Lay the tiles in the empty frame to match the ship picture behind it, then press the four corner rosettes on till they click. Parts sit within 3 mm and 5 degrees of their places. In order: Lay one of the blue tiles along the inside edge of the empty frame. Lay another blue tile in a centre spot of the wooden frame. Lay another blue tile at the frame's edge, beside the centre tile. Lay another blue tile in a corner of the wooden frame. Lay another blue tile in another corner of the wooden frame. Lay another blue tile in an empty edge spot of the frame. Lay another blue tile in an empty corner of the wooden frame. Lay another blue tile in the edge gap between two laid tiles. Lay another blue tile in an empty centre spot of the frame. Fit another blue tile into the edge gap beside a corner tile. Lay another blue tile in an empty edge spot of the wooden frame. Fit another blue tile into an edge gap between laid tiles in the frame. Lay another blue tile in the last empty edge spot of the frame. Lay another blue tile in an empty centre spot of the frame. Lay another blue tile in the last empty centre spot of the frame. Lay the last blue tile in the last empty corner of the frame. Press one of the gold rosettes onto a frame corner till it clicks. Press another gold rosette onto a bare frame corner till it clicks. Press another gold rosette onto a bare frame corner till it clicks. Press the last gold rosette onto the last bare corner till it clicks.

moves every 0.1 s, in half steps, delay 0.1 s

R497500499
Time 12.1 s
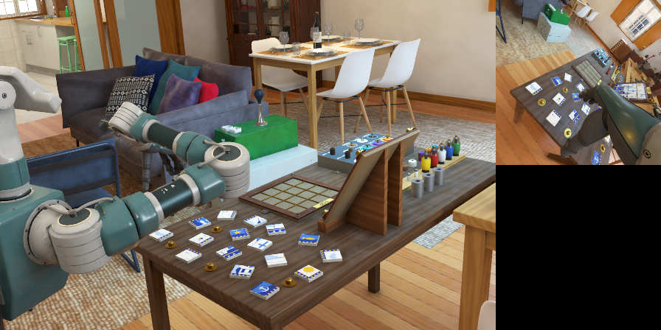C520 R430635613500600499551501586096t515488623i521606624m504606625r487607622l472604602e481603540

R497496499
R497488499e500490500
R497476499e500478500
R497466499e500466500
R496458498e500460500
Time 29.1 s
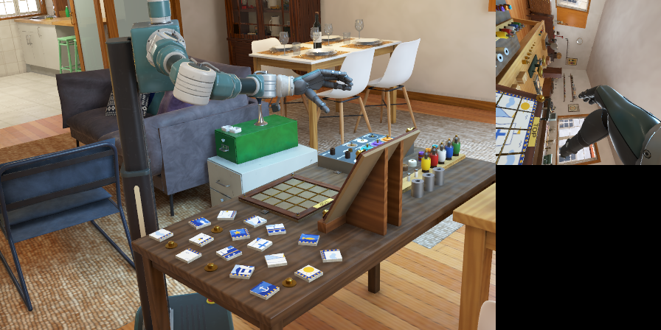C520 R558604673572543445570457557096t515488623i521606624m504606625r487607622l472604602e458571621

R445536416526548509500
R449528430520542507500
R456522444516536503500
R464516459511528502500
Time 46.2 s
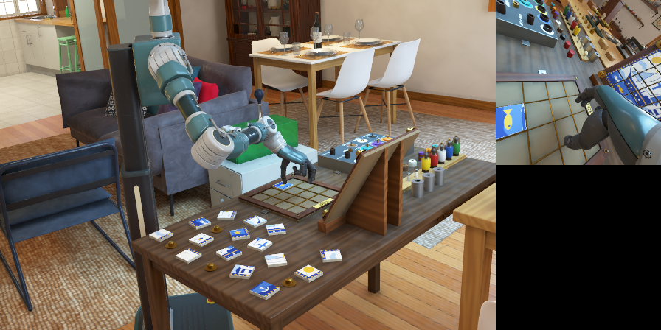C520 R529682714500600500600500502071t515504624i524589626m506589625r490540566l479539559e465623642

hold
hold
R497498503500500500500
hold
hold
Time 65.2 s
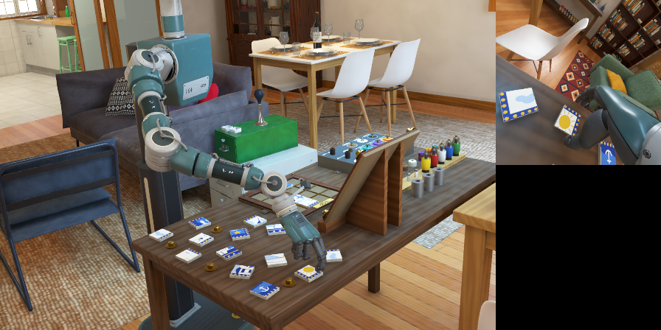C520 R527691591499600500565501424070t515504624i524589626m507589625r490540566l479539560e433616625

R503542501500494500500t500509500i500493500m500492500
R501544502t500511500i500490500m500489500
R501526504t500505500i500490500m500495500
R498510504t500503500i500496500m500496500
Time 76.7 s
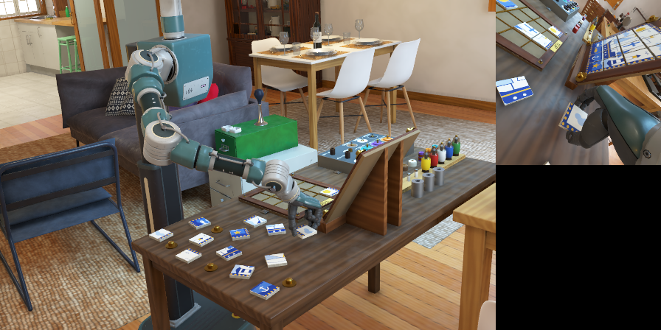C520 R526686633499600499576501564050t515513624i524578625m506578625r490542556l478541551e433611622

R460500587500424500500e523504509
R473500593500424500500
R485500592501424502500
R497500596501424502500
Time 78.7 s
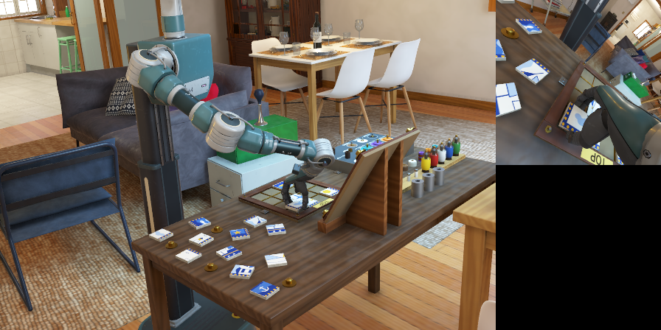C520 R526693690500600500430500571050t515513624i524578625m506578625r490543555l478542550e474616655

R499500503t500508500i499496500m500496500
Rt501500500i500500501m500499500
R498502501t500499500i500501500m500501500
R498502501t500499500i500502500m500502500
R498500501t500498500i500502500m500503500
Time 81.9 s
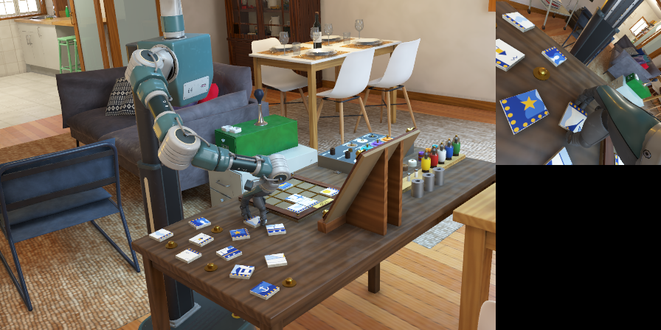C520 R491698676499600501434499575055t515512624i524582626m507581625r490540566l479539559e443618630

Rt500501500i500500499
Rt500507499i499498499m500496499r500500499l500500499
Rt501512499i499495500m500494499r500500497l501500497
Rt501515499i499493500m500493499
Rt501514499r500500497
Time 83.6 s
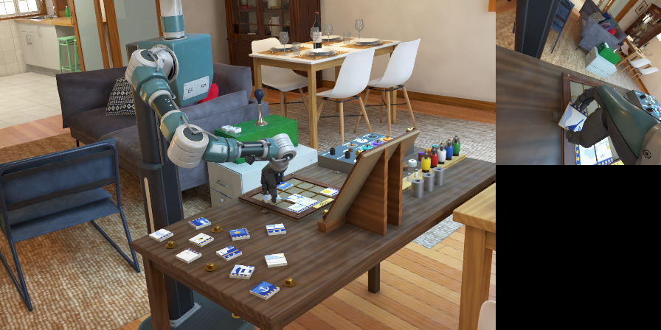C520 R506686698499600500478500597050t515514624i524579625m506579625r490542557l478540552e449618633

R567500600501562497500
R567500600501562497500r499501499l500501499
R566500598501562497500
R566500598499562498500
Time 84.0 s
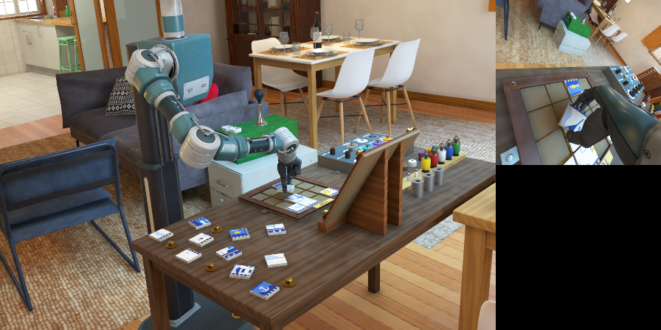C520 R520686717499600500520501598050t515514624i524579625m506579625r490543556l478541551e456622641

R565500596499560498500
R561502591499558498500
R551512576501550497500
R540522560501538497500
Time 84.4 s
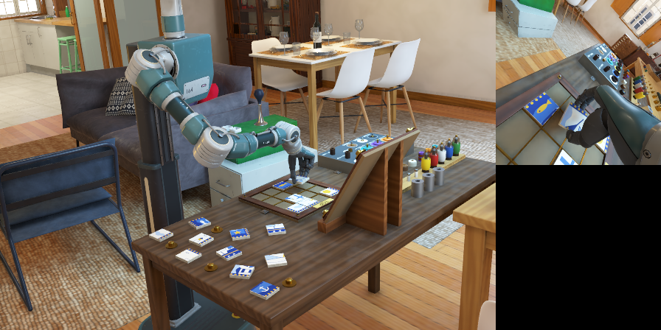C520 R532687736499600500557501582050t515514624i524579625m506579625r489543556l478542551e464627654

R526532538499524498500e511520548
R512532518499512498500
R502526503
hold
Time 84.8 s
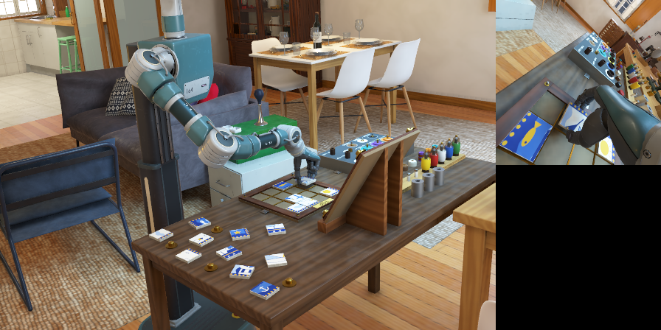C520 R537693742499600500569501573050t515514624i524579625m506579625r489543556l478542551e466632665

hold
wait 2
R500502500500502500500t500508499i500496500m500496499
Rt500499500i500499500m500499500
R498504501i500501500m500501500
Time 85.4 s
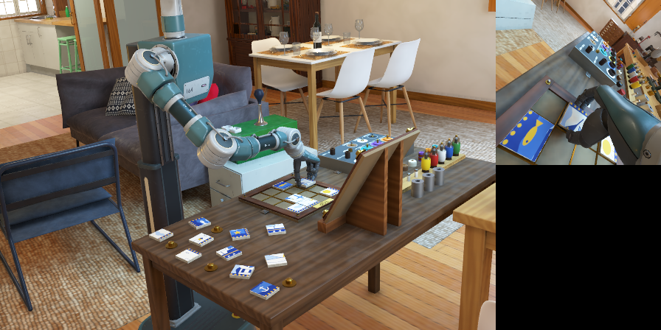C520 R537694742500600500569500573051t515514624i524579625m506579625r489543556l478542551e466632665

Rt500499500i500502500m500502500
R498498501t500499500i500503500m500503500
R498492501t500498500i500503500m500504500
R496474493500498500500t500492500i500508500m500509500r500499504l501499503
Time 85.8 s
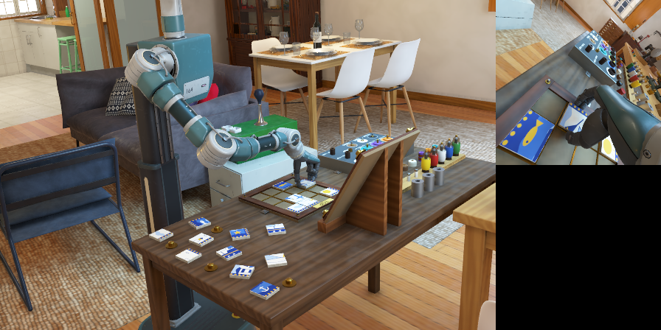C520 R537694742500600500569500572055t515512624i524581625m506581625r489543556l478542551e466632665

R486460483500494500500t500493500l500499503
R468462452500484500500m500505500r500498507l501498506
R446478423500474500500r500500504l500499503
R432490399500468500500r500501503
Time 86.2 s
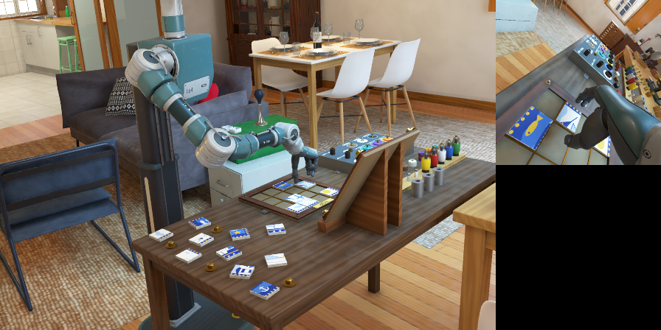C520 R533687736500600500564501577070t515505624i524589625m506589626r490541561l478540555e462628654

R427496395500466500500r500500502l500500502
R426500393498466501500r500500502
R425500396498466501500
R427500395499466503500r500499501l501500502
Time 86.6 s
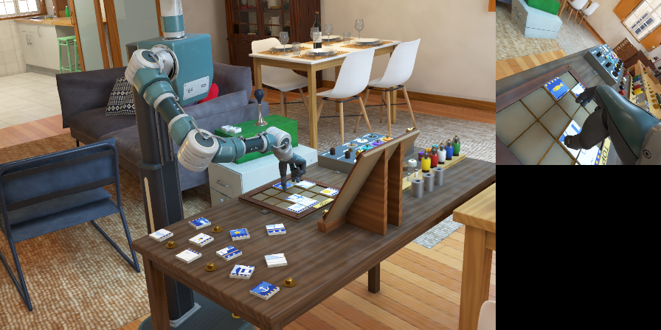C520 R521687717500600500547500588070t515504624i524589625m506589626r490542564l478539557e453623640

R427500395501464502500
R427500395501464502500r500499501e433462447
R427500395500464500500
R427500395498466501500
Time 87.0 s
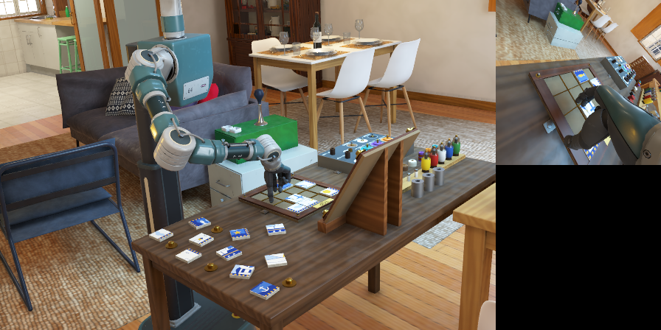C520 R506686696500600500525500597070t515504624i524589625m506589626r490541565l479539559e439616627

R427502395498466501500
R427500395499466503500
R428502397499466503500
R434504405498468501500e456472481
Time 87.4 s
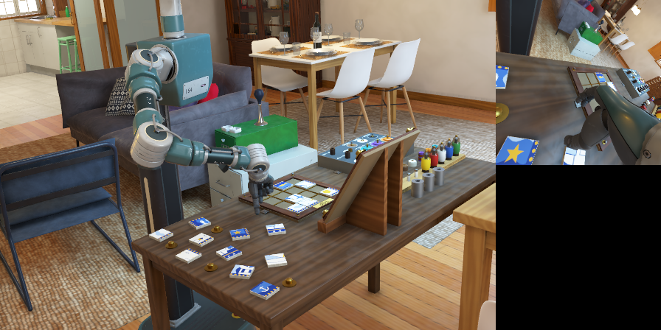C520 R490686672500600500499500600070t515504624i524589625m506589626r490541566l479539559e422609619

R442510418498472501500
R460518440498480501500
R473524463498486501500
R487518485
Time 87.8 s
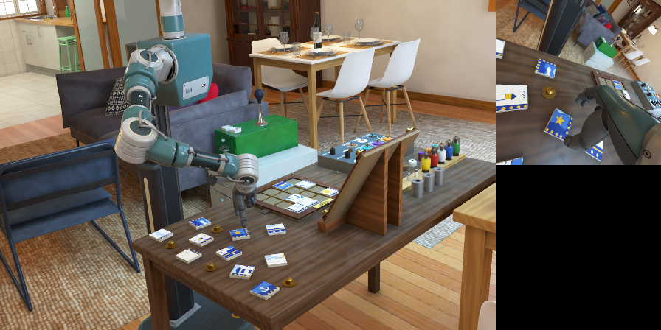C520 R480688657500600500483500598070t515504624i524589625m506589626r490541566l479539559e417606617

hold
R499500503500500500500
hold
hold
R499522503t500505500i500494500m500494500
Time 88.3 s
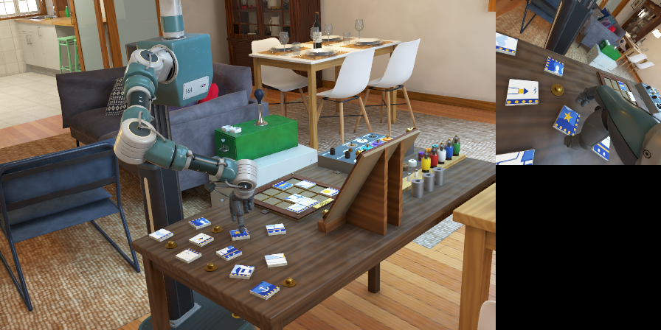C520 R478691655500600500480500598070t515504624i524589625m506589626r490541566l479539559e416607618

R501544504500502500500t500511500i500489500m500489500
R501546504t500504500i500498500m500499500
R501528502t500509500i499497500m500497499r500500498l500500499
Rt500502500i500496500m500496500r500500501l500499500
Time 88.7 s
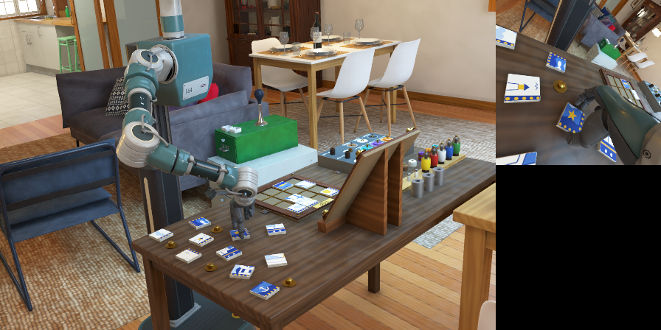C520 R479697655499600501480499598055t515511625i524581625m506582626r490541566l479539559e418610619

R499502503t500503500i500495500m500495500
Rt500499500i501500500m500500501
Rt500506500i500499500m500499500r500500499l501500500
Rt501512499i499497500m500497499r500500497l501501498
Rt501515498i499494499m500495499
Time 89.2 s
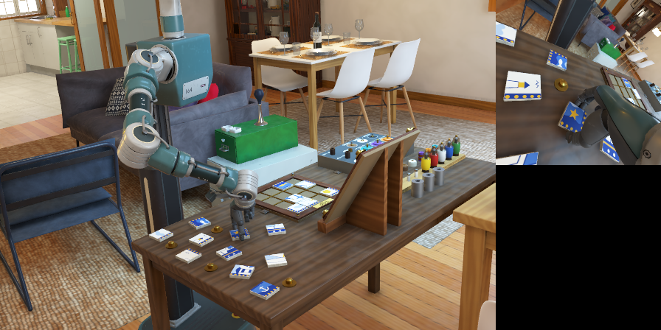C520 R479698655500600501480499598054t515512625i524581626m506581625r490540566l478539559e418611620

Rr500500497l501500497
Rt501515498i499491499m500492499r500500497l501500497
hold
R499490503r500500497l500500498
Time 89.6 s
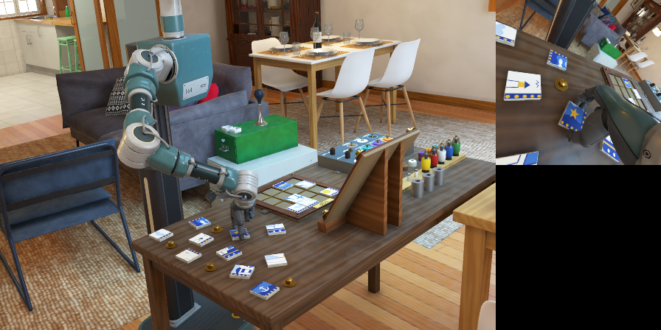C520 R479698655500600500480499598051t515515624i524580625m507580625r490540562l479539556e418611620

R499468503l500500498
R503446515500514500500r500501497l500500498
R509436535500536500500e470468484
R511448555500558500500r500501497l500501498
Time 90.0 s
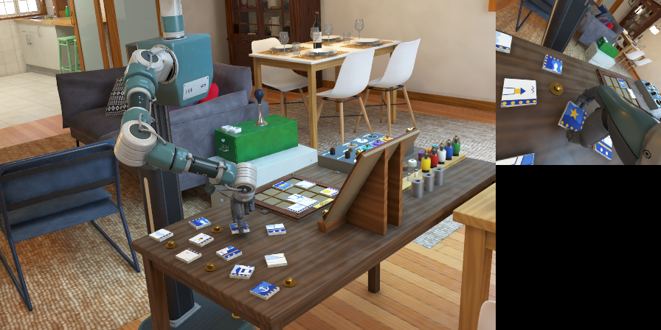C520 R479692657500600500486500599050t515515624i523580625m507580625r490541559l479539553e416609618

R516472566498570501500
R515492572500578500500
R518500573500578500500r500501499l500501499
R516500574502576499500e470524513
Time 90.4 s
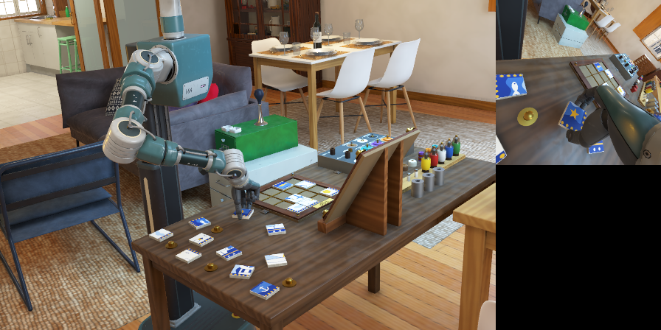C520 R482687669499600500534501594050t515515624i523580625m507580625r490541557l478540551e409606617

R516498574502574499500e466552528
R514498575502576499500e456582549
R516500574500578500500e460598566
R516500574500580500500
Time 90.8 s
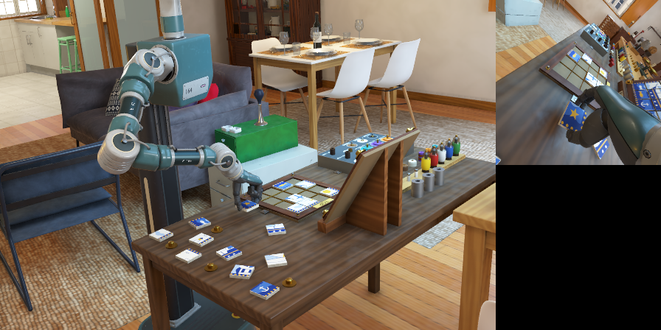C520 R486686685499600501580501560050t515515624i523580625m507580625r490542556l478541551e401620626

R519500574497582499500
R519502574497584499500
R519502574497584499500
R518502573498584501500
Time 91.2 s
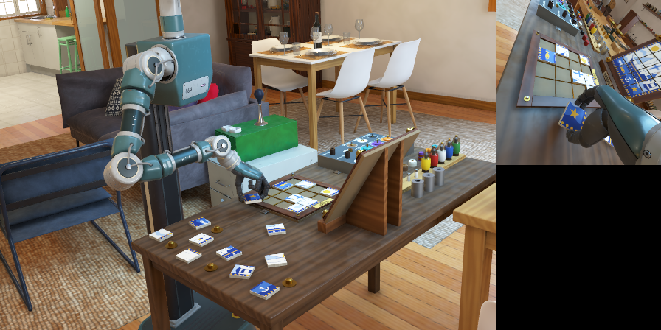C520 R489686698499600501599501515050t515515624i523580625m507580625r490542556l478541551e399637641

R516502574498582501500
R516504574498582501500e526568661
R515504572498578501500e539550647
R513508566497572502500e544532627
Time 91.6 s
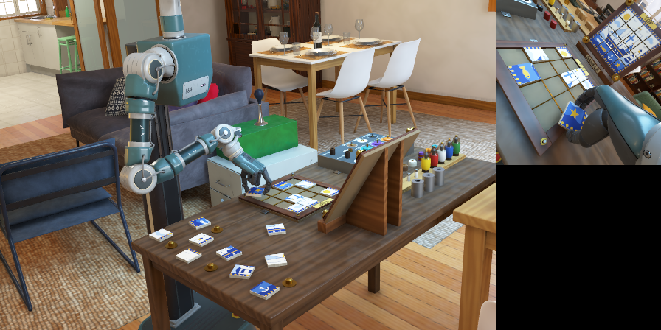C520 R493686714500600501589501454050t515515624i523580625m507580625r490542556l478541551e404656678

R511518555497558502500
R506526542498542501500
R503532522498524501500
R501530509
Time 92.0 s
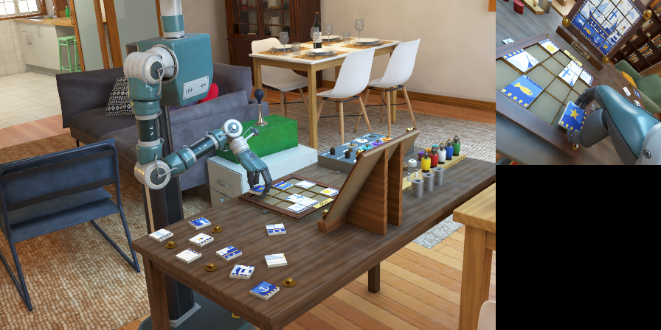C520 R495691722499600500570501429050t515515624i523580625m507580625r490542556l478541551e409658694

R501518502
hold
hold
R499502503t500510499i500495500m500495499r500501500
R501504502500498500500t500502500i500499500m500499500r500501500
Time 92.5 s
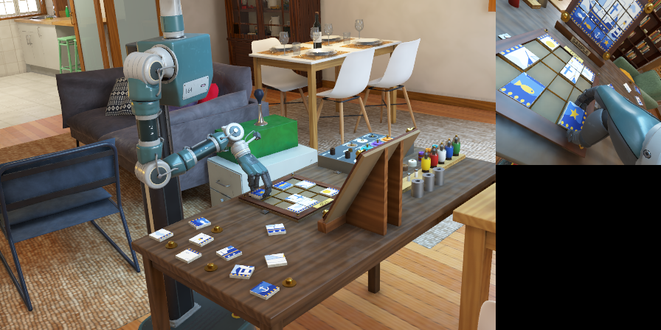C520 R495693722499600500570500428050t515515624i523580625m507580625r490542556l478541551e409658695

R500504500t500499500i500501500m500501500r500499500
R500502500t500499500i500501500m500502500r500499500
Rt500498500i500502500m500502500
R498492501t500498500i500503500m500503500
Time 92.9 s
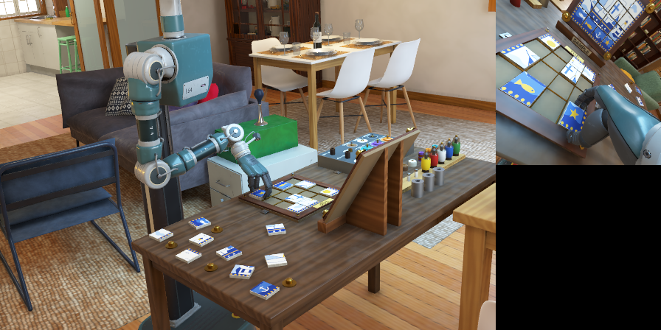C520 R495694722499600500570501429054t515513625i524581625m507582626r490542556l478541551e409658694

R494474494t500493500i500507500m500506500r500499502l500499501
R484460480t500492500i500507500m500507500r500498503l501498505
R460464448r500499506e463494452
R434478417500498500500e432486420
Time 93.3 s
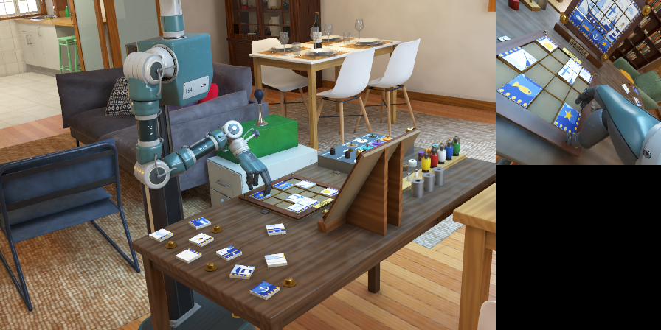C520 R494689721499600500570500429065t515507625i524587626m507587626r490541558l478540552e408658694

R418490396t500499500r500500503l500500502e408474403
R413496392500498500500r500500502l500500502e399460400
R411500396r500500502e395442397
R408500403498498501500l500500502e395426397
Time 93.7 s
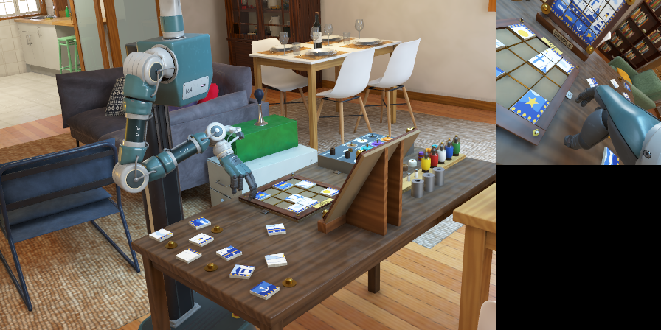C520 R477686699499600500571501430071t515504625i524589625m507590625r490540563l479539557e386650671

R401498410r500500502e393406398
R395498416500498500500r500500502l500500502e394386400
R388500423500498500500e404364403
R384500431e420348407
